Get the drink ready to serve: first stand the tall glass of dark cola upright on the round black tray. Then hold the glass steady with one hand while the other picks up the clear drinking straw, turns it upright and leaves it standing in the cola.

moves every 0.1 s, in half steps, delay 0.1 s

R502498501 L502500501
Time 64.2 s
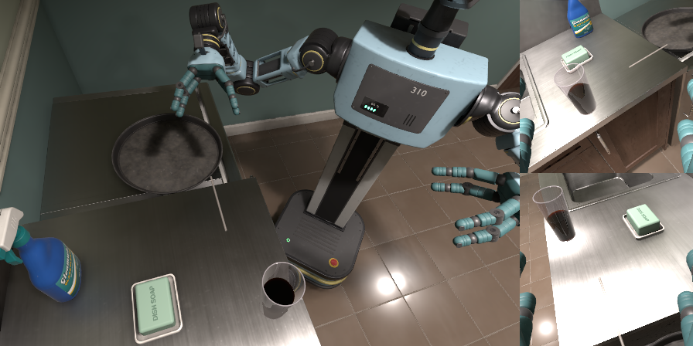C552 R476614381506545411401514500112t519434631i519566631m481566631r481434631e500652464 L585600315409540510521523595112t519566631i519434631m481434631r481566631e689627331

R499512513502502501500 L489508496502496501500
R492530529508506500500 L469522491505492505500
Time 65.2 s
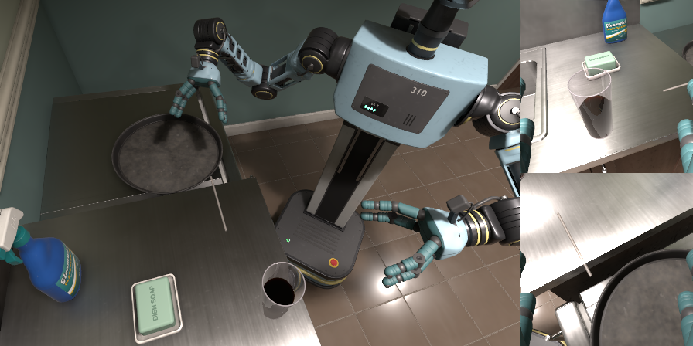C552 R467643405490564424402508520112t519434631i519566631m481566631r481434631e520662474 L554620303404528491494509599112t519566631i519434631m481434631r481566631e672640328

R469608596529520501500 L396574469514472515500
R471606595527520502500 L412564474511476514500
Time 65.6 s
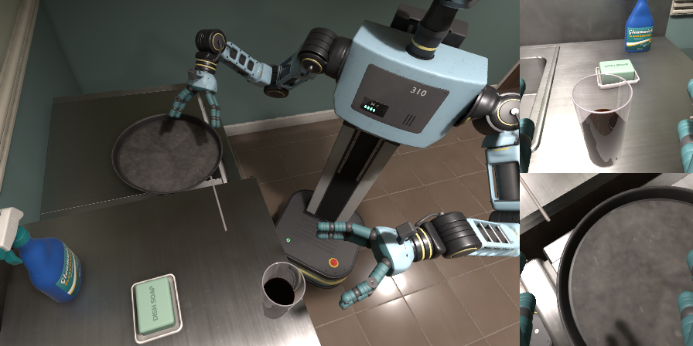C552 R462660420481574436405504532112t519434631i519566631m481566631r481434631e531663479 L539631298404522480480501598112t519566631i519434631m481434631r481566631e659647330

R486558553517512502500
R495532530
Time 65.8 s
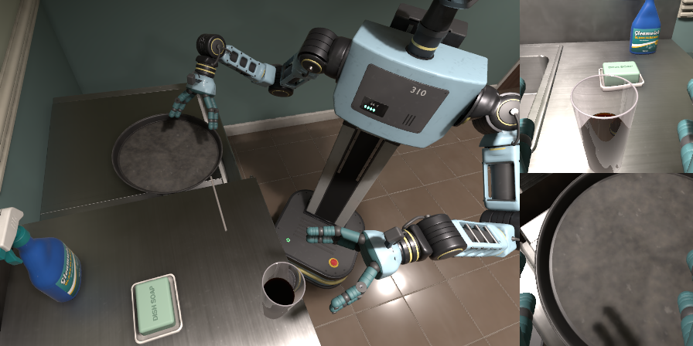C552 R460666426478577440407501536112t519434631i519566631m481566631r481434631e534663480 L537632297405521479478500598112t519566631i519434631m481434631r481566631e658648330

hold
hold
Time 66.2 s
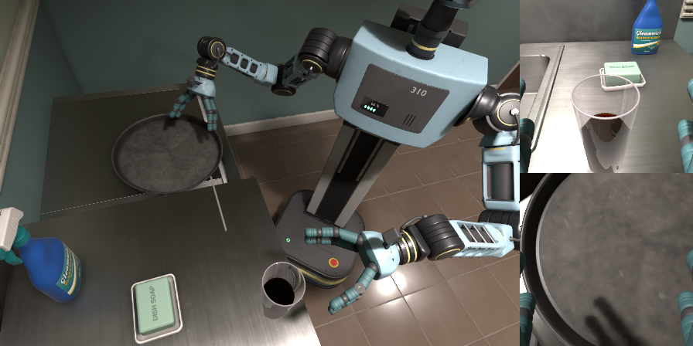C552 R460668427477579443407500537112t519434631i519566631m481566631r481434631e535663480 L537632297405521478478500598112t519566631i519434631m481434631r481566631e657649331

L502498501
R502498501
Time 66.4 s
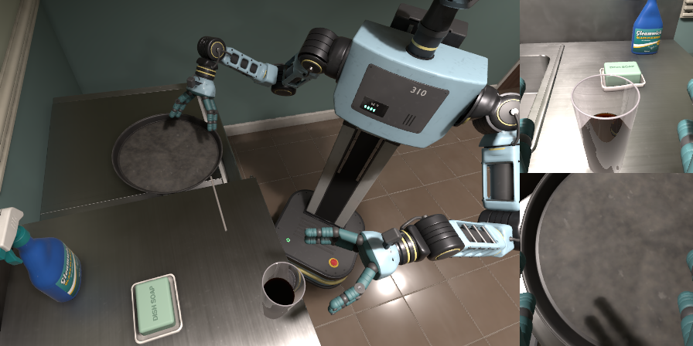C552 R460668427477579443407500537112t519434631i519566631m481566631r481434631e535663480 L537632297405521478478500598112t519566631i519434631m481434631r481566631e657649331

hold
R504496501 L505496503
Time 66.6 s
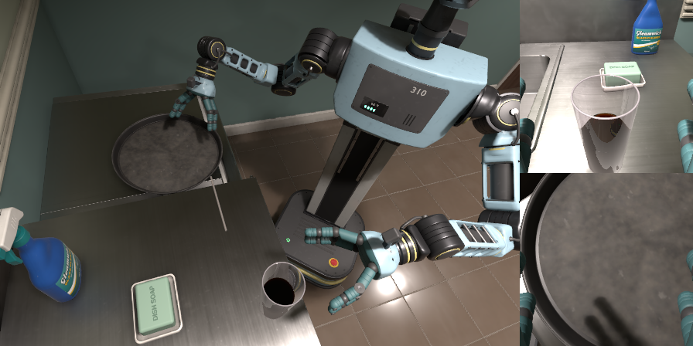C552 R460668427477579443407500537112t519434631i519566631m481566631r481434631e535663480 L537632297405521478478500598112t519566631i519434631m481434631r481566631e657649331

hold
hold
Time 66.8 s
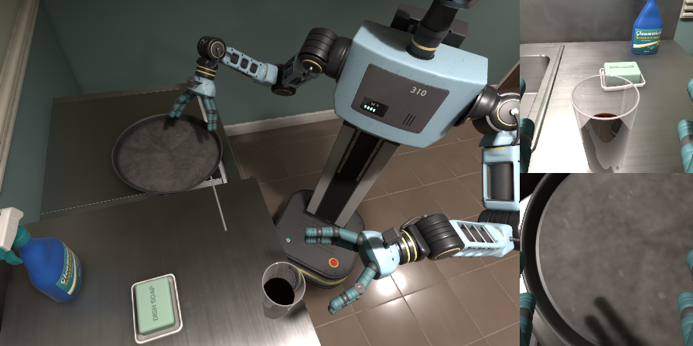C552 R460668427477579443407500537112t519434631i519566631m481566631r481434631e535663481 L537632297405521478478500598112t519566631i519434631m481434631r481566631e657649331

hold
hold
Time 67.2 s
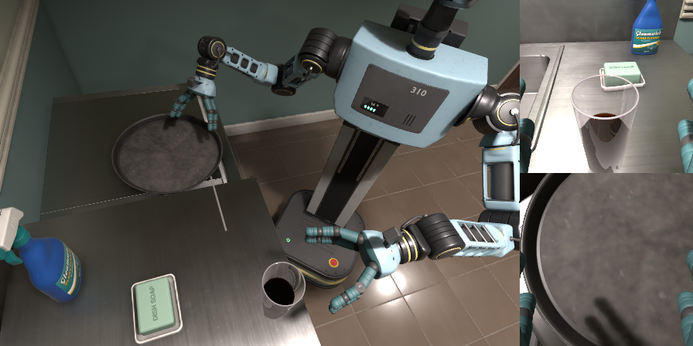C552 R460668427477579443407500537112t519434631i519566631m481566631r481434631e535663480 L537632297405521478478500598112t519565631i519435631m481435631r481565631e657649331

R493560479 L467554491t500495500i500505500m500505500r500495500
R493568477 L461564491t500495500i500505500m500505500r500495500
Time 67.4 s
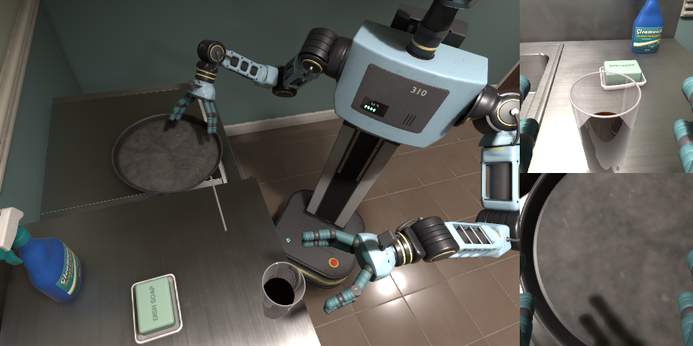C552 R459673425478579443407500537112t519434631i519566631m481566631r481434631e536664479 L534637297405521478478500598106t519561631i519439631m481439631r481561631e655650331

R492572475 L457570492t500495500i500505500m500505500r500495500
R494572477 L457572492t500496500i500505500m500505500
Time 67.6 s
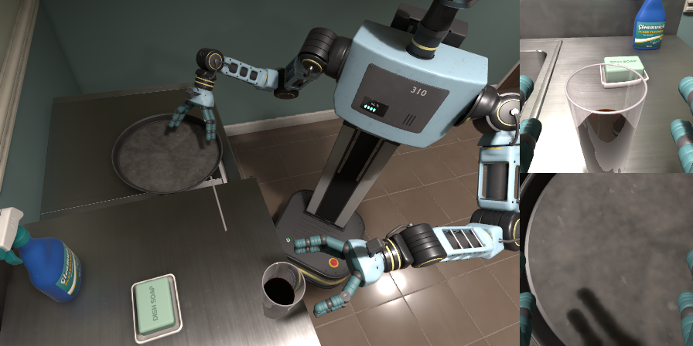C552 R458679423478579443407501537112t519434631i519566631m481566631r481434631e537665478 L530642296405521478478500598100t519558631i519441631m481441631r481558631e653651332

R509560479 L459568493t500496500i500504500m500504500r500496500
R527546485 L465560492t500496500i500504500m500504500r500496500
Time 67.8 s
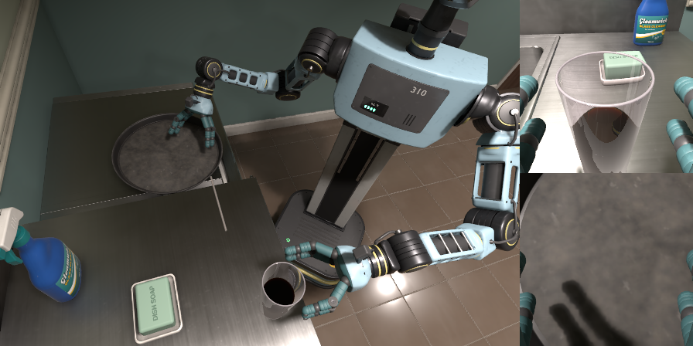C552 R458685421478579443407500537112t519434631i519566631m481566631r481434631e539666477 L527648295405521478478500598095t519556631i519444631m481444631r481556631e650652333

R548526493e550510494 L476540495t500496500i500504500m500504500r500496500
R564512499e563506497 Lt500496500i500504500m500504500r500496500
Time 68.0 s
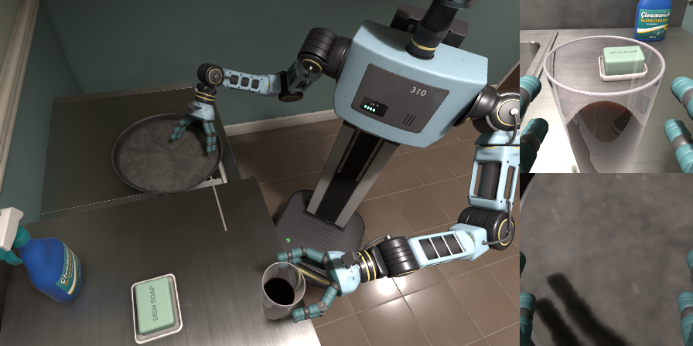C552 R461688420477579443407500537112t519434631i519566631m481566631r481434631e543666477 L524652294405521478478500598091t519553631i519446631m481446631r481554631e647652333

R579504504e576500500 L498508500t500496500i500504500m500504500r500496500
R590502505e589492503 Lt500496500i500504500m500504500r500496500
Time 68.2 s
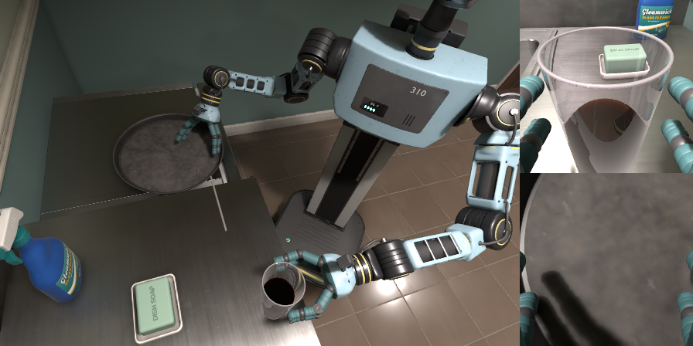C552 R466688421477579443407500537112t519434631i519566631m481566631r481437632e548667477 L523653294405521478478500598086t519551631i519448631m481448631r481552631e647652333

R590500507r500496499e591488503 Lt500496500i500504500m500504500r500496500
R579498506 Lt500496500i500504500m500504500r500496500
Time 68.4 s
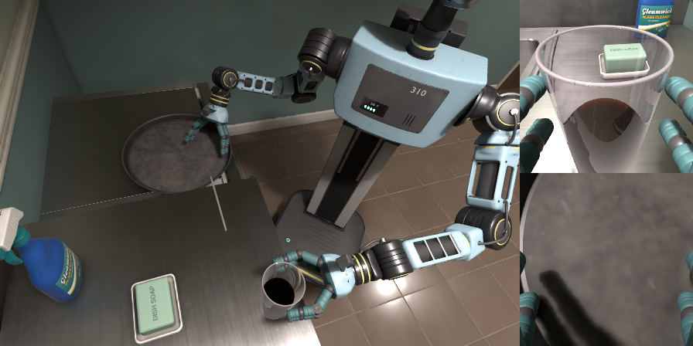C552 R474688421477579443407500537112t519434631i519566631m481566631r481437632e556666477 L523653294405521478478500598082t519548631i519450631m481450631r481550631e647652334

R556498503r500496498 Lt500496500i500504500m500504500r500496500
Rr500496498 Lt500495500i500504500m500504500r500496500
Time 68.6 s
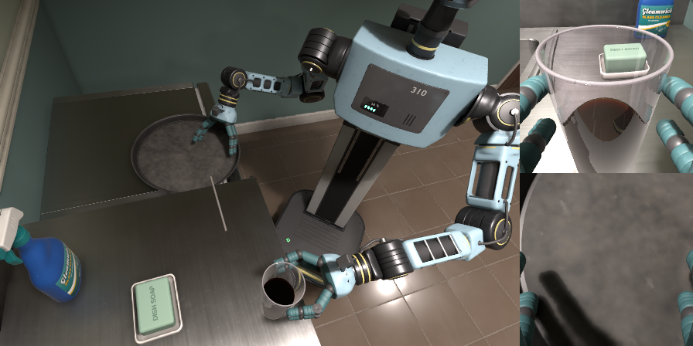C552 R479688422477579443407500537112t519434631i519566631m481566631r481436632e562665477 L523653294405521478478500598078t519546631i519452631m481453631r481548631e647652333

Rr500496498 Lt500495500i500504500m500504500r500496500
Rr500495498 Lt500495500i500499500m500504500r500496500
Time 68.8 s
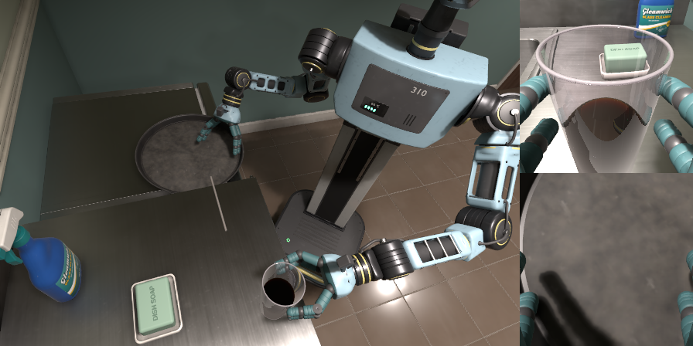C552 R480688421477579443407500537112t519434631i519566631m481566631r481436632e563664477 L523653294405521478478500598075t519544631i519453631m481455631r481546631e647652333

Rr500495498 Lt500501500m500505500r500496500
R502498501 Lr500495500
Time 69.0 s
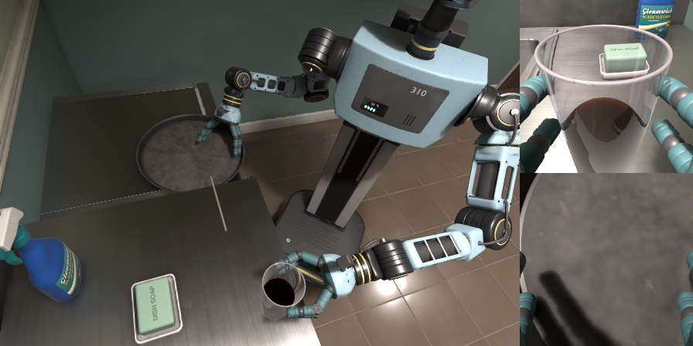C552 R480688421477579443407500537112t519434631i519566631m481566631r481434631e563664477 L523653294405521478478500598075t519543631i519452631m481456631r481544631e647652334

Lm500499500r500495500
Lm500499500r500495500
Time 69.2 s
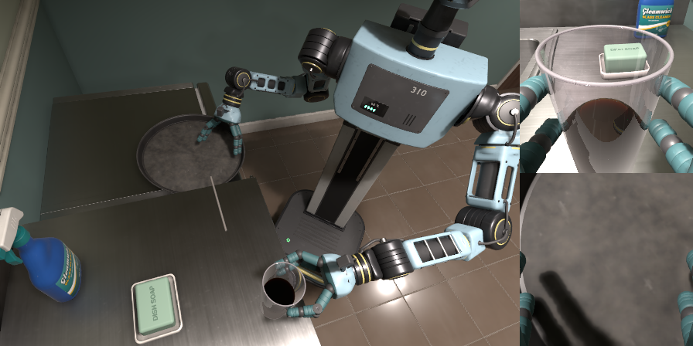C552 R480688422477579443407500537112t519434631i519566631m481566631r481433631e563664477 L523653294405521478478500598077t519545631i519452631m481457631r481541631e647652334

Lt500499500i500502500m500501500r500499500
Lt500491500i500514500m500514499r500488499
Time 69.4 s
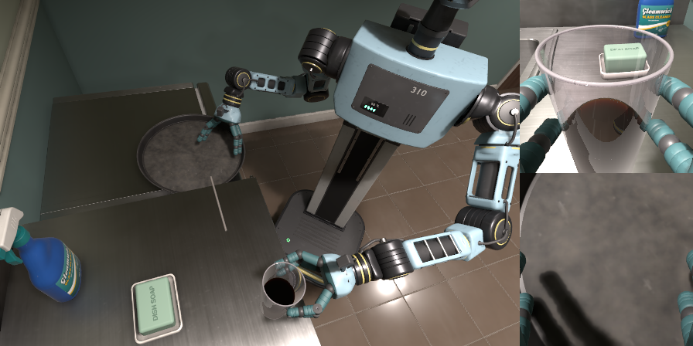C552 R480688422477579443407500537112t519434631i519566631m481566631r481432630e563664477 L523653294405521478478500598077t519545631i519452631m481457631r481540631e647652333

Lt500483498i500526498m500526496r500476496
Rr500499500 Lt500479497i500533496m500533493r500468493
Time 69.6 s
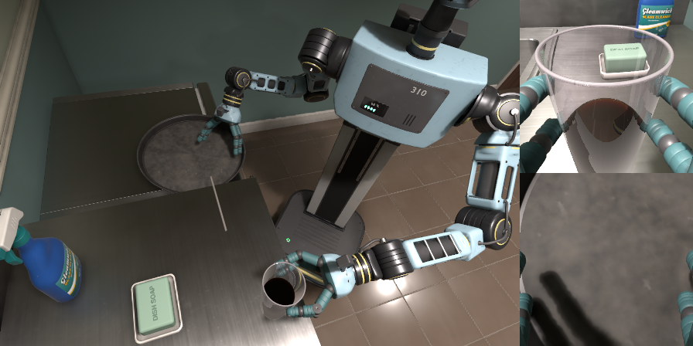C552 R480688422477579443407500537112t519434631i519566631m481566631r481432630e563664477 L523653294405521478478500598072t519543631i519454631m481459631r481539631e647652333

Lm500532494
Rr500501501
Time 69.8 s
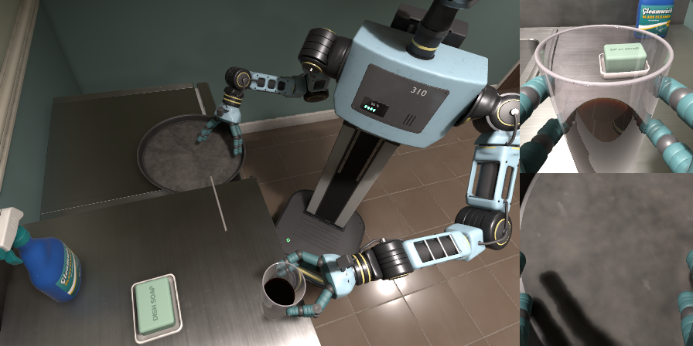C552 R480688422477579443407500537112t519434631i519566631m481566631r481432630e563664477 L523653294405521478478500598071t519542631i519454631m481459631r481538631e647652333

Li500532496
Rr500502501
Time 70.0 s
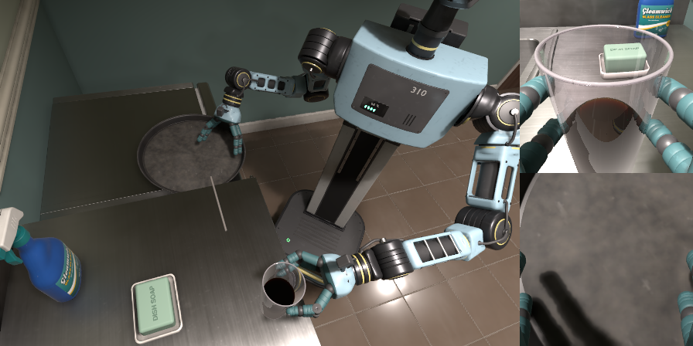C552 R480688422477579443407500537112t519434631i519566631m481566631r481432631e563664477 L523653294405521478478500598071t519542631i519455631m481459631r481538631e647652333

R502500501
hold
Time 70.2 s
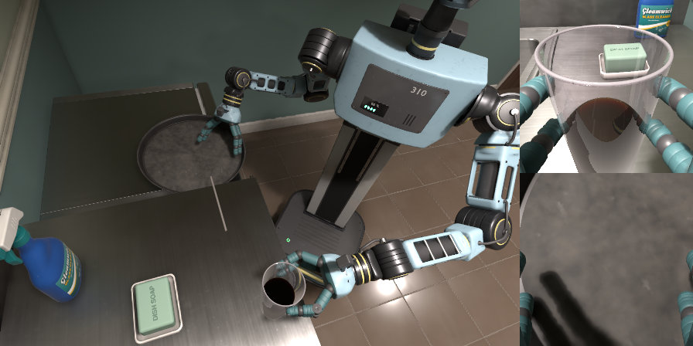C552 R480688422477579443407500537112t519434631i519566631m481566631r481433631e563664477 L523653294405521478478500598071t519542631i519455631m481459631r481538631e647652333

Rr500501500
R502500501
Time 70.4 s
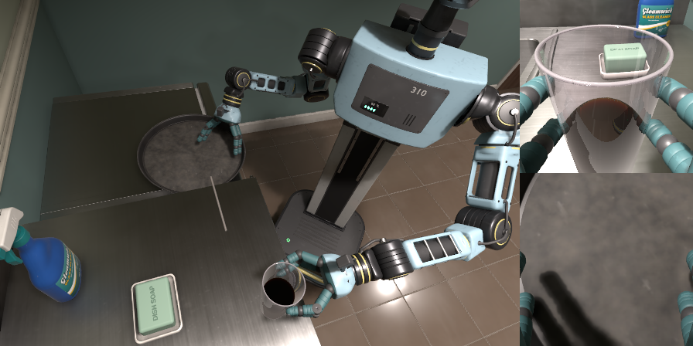C552 R480688422477579443407500537112t519434631i519566631m481566631r481433631e563664477 L523653294405521478478500598071t519542631i519455631m481459631r481538631e647652333

hold
hold
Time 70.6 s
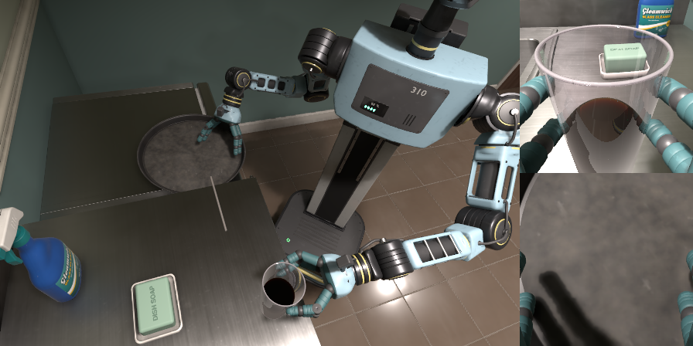C552 R480688422477579443407500537112t519434631i519566631m481566631r481434631e563664477 L523653294405521478478500598071t519542631i519455631m481459631r481538631e647652333

R498480500502498500500t500512500i500488500m500488500r500512500 L502488501
R494460499503496497500 L502478501
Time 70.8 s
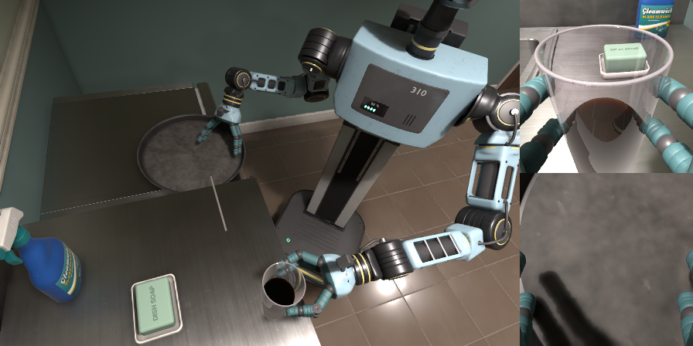C552 R480688422478579443407500537112t519436631i519564631m481564631r481436632e563664477 L523653294405521478478500598071t519542631i519455631m481459631r481538631e647652333

R488438501505492495500t500511500i500489500m500489500r500511500 L502468501
R486426501507492494500t500510499i500490499m500490499r500510499e420498519 L503466503
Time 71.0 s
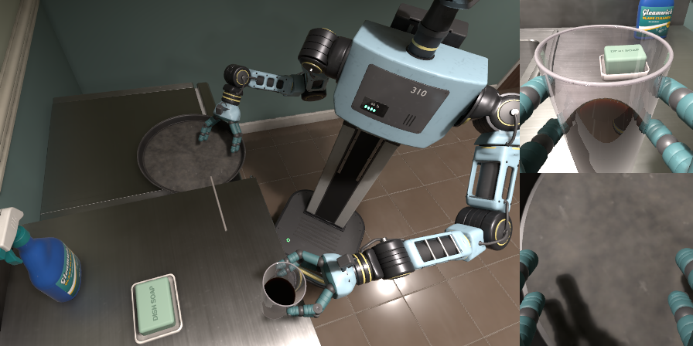C552 R479683421480580444406501535093t519446631i519555632m481555632r481445632e558664479 L523651294405521478478500598071t519542631i519455631m481459631r481538631e647652333

R486426501507492494500t500511500i500490500m500490500r500510500 L503464503
R488436501505492495500t500511500i500489500m500489500r500511500 L502466501
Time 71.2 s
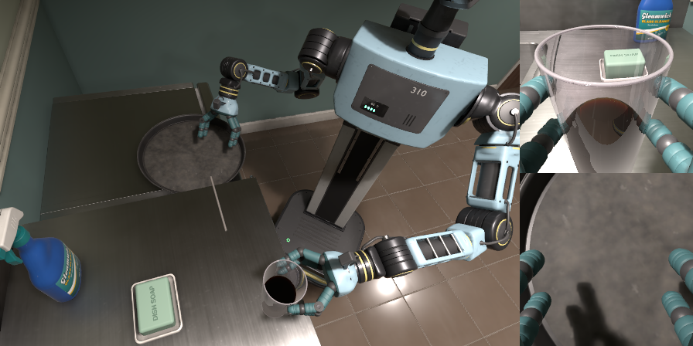C552 R478678422482581445406502533082t519452631i519550631m481550631r481450631e552664480 L523649294405521478478500598071t519542631i519455631m481459631r481538631e646651333

R492456500503494497500t500512500i500489500m500489500r500511500 L502476501500500502500
Rt500512500i500489500m500489500r500511500 L502484501
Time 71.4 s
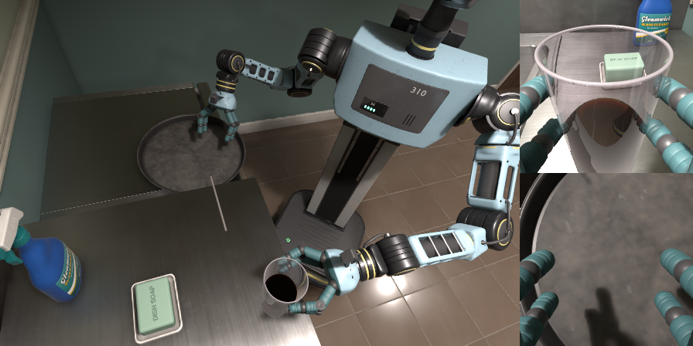C552 R477673421484582445405503531069t519458631i519544631m481544631r481456632e547663481 L523647294405521478478500597071t519542631i519455631m481459631r481538631e646651332

Rt500512500i500489500m500489500r500511500
R502494501t500512500i500489500m500489500r500511500
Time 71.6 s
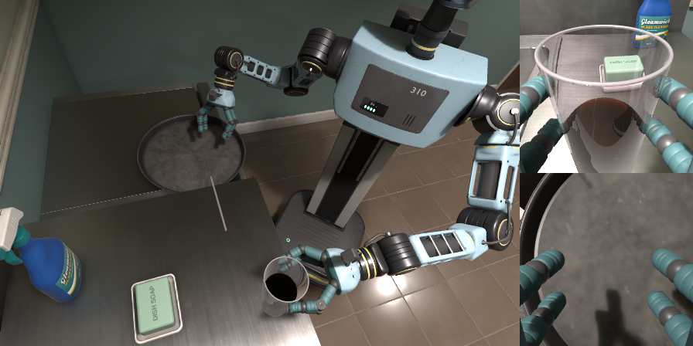C552 R477672421485583446405503531055t519466631i519538631m481538631r481462631e545663482 L523646294405521478478500598071t519542631i519455631m481459631r481538631e646651332

Rt500512500i500488500m500488500r500512500
Rt500511500i500488500m500488500r500512500
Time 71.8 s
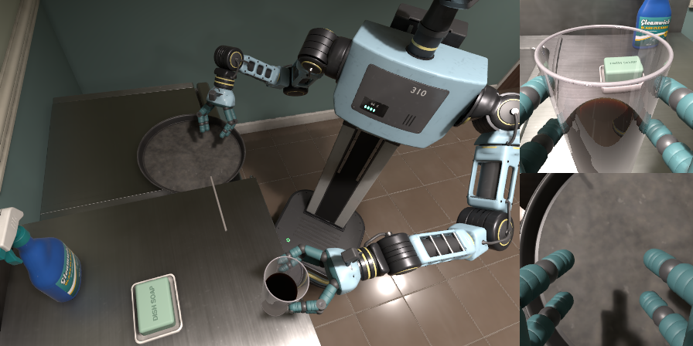C552 R477672421485583446405503531042t519473631i519531632m481531632r481468632e545663482 L523646294405521478478500598071t519542631i519455631m481459631r481538631e646651332

Rt500506500i500488500m500488500r500512500
Rt500504500i500494500m500494500r500506500
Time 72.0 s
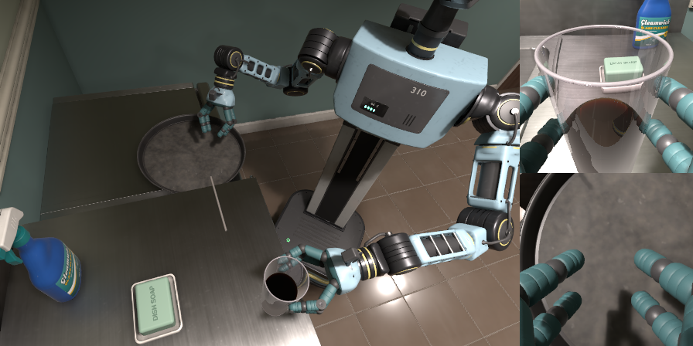C552 R477672421485583446405503531029t519479631i519524632m481524632r481475632e545663482 L523646294405521478478500598071t519542631i519455631m481459631r481538631e646651332

Ri500497499m500497499r500503499
Rt500506499i500493498m500493498r500507498
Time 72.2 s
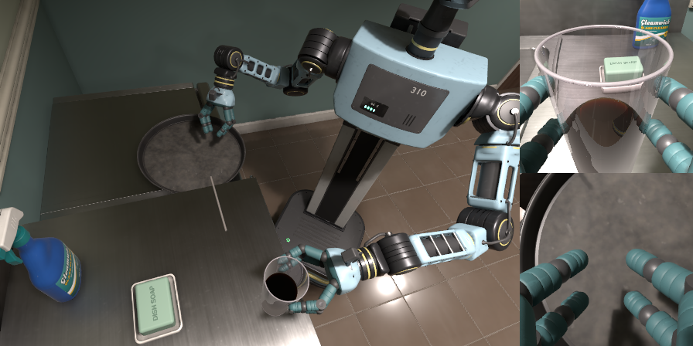C552 R477672421485583446405503531025t519480631i519522631m481522631r481478631e545663482 L523646294405521478478500598071t519542631i519455631m481459631r481538631e646651332

Rt500501500i500497500m500497500r500503500 Le504490493
Rr500502500 Le512474481
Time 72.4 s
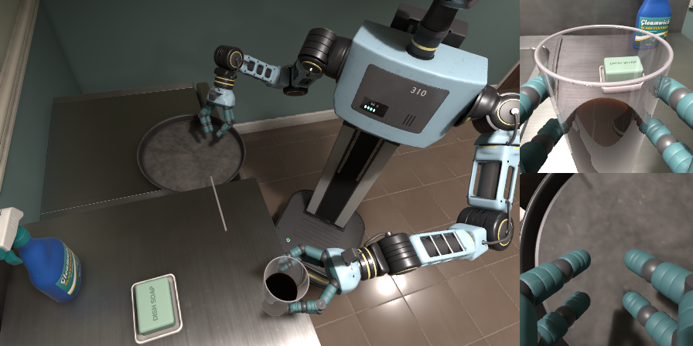C552 R477672421485583446405503531019t519483631i519518630m481518630r481481631e545663482 L523646294405521478478500598071t519542631i519455631m481459631r481538631e646650332

Le517460469
R502498500i500501500 L503498505e517458469
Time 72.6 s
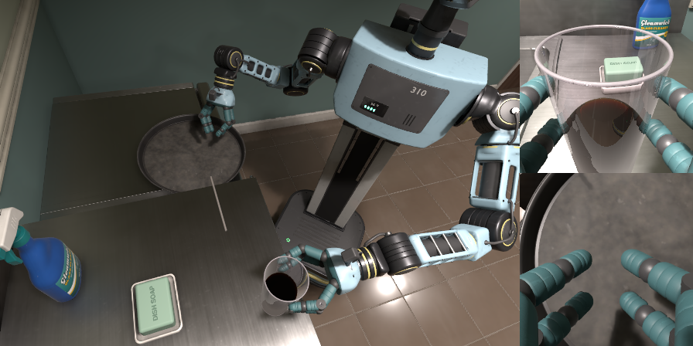C552 R477672421485583446405503531021t519482631i519519631m481519631r481481631e545663482 L523646294405521478478500597071t519542631i519455631m481459631r481538631e647648330

R499496494503498497500 L503498520500504500500e516472480
R495494487505494495500 L502496543500508500500e511490493
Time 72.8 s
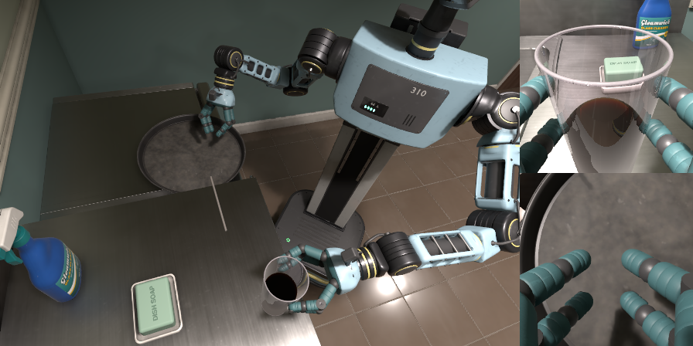C552 R477672421485583446405503530021t519481631i519519631m481519631r481481631e544663482 L523646295405521479478500598071t519542631i519455631m481459631r481538631e649645328

R489492478508488492500e434478516 L500496568500512500500e509504504
R485490471512484489500e413464523 L498496589500516500500e508514508
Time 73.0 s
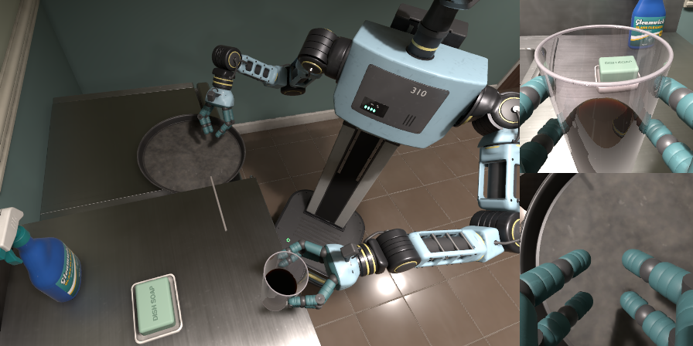C552 R476671419488584447404504528022t519481631i519519631m481519631r481481631e540662482 L523646299404521481481500598071t519542631i519455631m481459631r481538631e650645328

R481488465516480488500e398456520 L497496608500518500500e507518513
R483486461515480486500e393448515 L496496622500520500500
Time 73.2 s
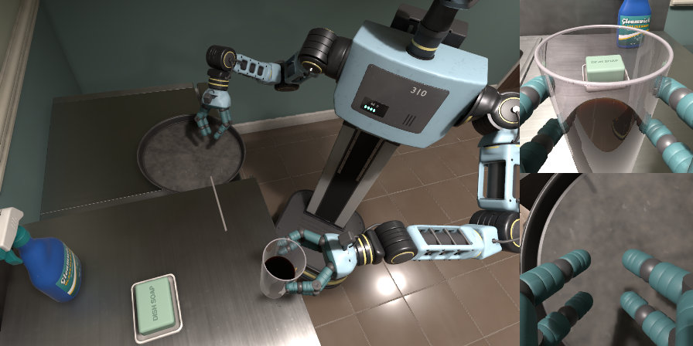C552 R474671417494587450403507523022t519481631i519519631m481519631r481481631e532659484 L523646307403521486485500599071t519542631i519455631m481459631r481538631e650647329

R482486459515478486500e391442507 L496496630500522500500
R482486459515478486500e396444496 L495494635500524502500
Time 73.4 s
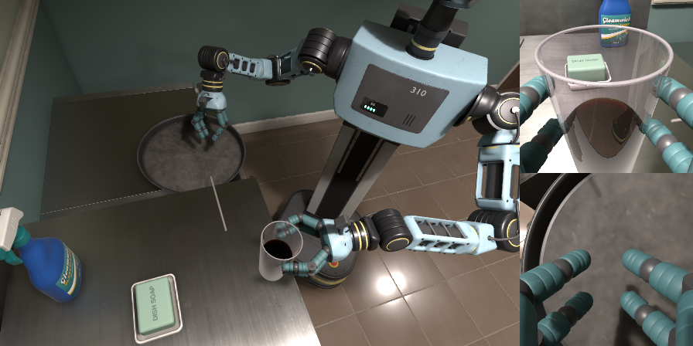C552 R473670413501589454402510518022t519481631i519519631m481519631r481481631e523654485 L522646318403521491491500600071t519542631i519455631m481459631r481538631e650649330

R484488459515478486500 L495494635500524502500
R484488459517480486500 L495494635500524502500
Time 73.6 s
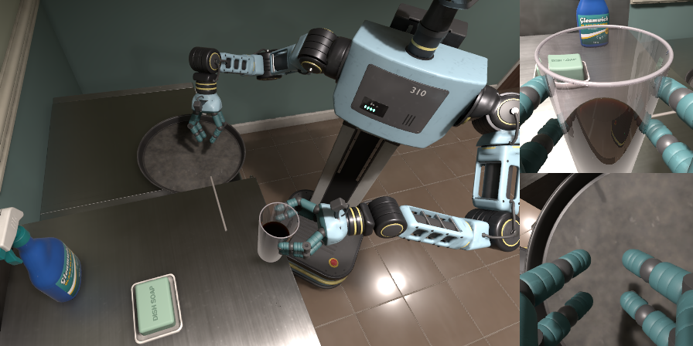C552 R471669410507591458402513512022t519481631i519519631m481519631r481481631e515650484 L521645329402521497497500600071t519542631i519455631m481459631r481538631e650651332

R486488458517480486500e410436476 L497496634500524500500
R486488460515480486500e412424478 L495496635500524500500
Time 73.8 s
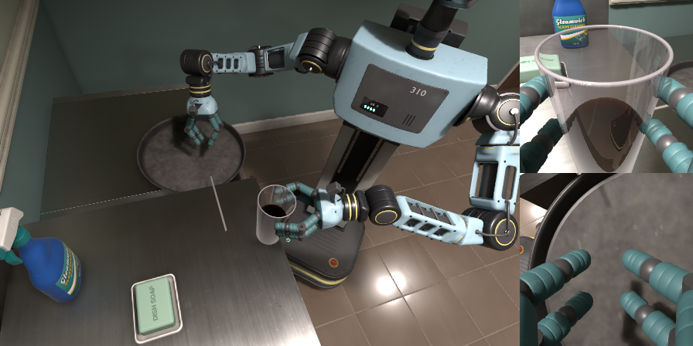C552 R470669407513592464402517507022t519481631i519519631m481519631r481481631e508646482 L520645339402521503504500600071t519542631i519455631m481459631r481538631e648653334

R488490460515478486500 L495496635500524500500
R488492460515478486500 L493494633500524502500
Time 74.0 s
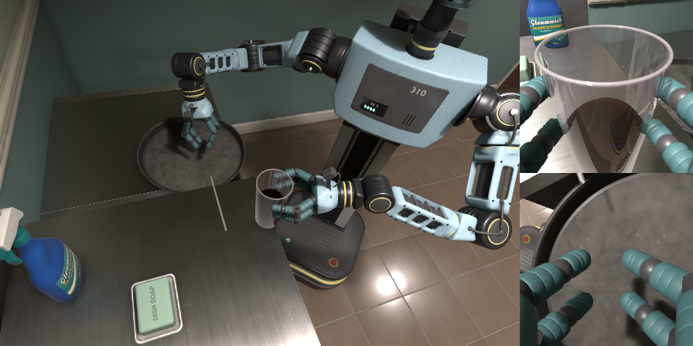C552 R469668403519593469402521502022t519481631i519519631m481519631r481481631e501639480 L520645350403521510510500600071t519542631i519455631m481459631r481538631e646655335

R490492459515478486500 L488498632500524502500
R493494461515480486500 L482498632500524502500
